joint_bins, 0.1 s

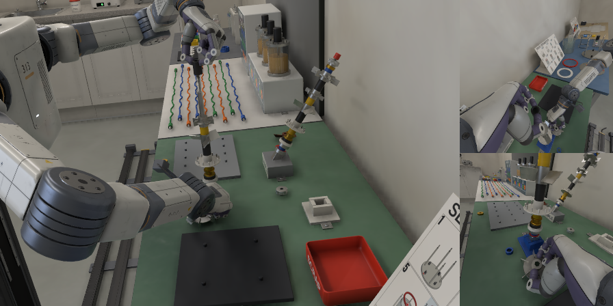R joints 70 48 -106 105 98 -16 3, 445 -48 15, -29 42 -86, 71 70 10, 14, tips 17 27 107, 17 67 108, 7 44 74, -10 40 66, -21 40 59. L joints 86 39 -62 110 96 -70 40, 473 14 354, -29 -35 -89, -76 64 0, 7, tips 17 -31 107, 18 -62 107, 7 -45 62, -11 -43 56, -22 -42 51. Torso joints 654. Camera 491 -976 612, 3 90 -43, 99 -8 -9

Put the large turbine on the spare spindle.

128 128 128 128 128 128 128 18 128 128 128 128 128 128 128 128 128 128 128 128 128 128 128 126 128 127 128 127 129 128 0 128 128 128 128 128 128 128 128 128 128 128 128 128 128 128 128
